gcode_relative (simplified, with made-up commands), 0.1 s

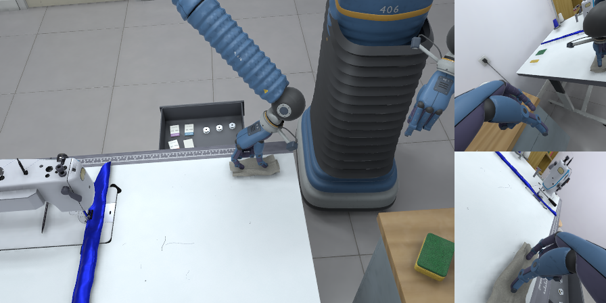R 585 -435 124, 2 3 -100, 9 -100 -3, 32, tips 15 8 144, 15 74 142, 6 35 79, -9 31 71. L 601 -40 300, 0 -19 -98, -90 42 -8, 20, tips 16 -16 145, 15 -67 143, 6 -35 78, -9 -31 71. Camera 1383 -429 1148, -64 -6 -77, -3 100 -5

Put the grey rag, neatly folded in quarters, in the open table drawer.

T1 G91 G1 X0.0 Y0.0 Z0.0 A0.0 B0.0 C0.0 S30.2
T1 M100 (index) 0.9 -1.2 -0.3
T2 G91 G1 X0.0 Y0.0 Z0.0 A0.0 B0.0 C0.0 S20.4
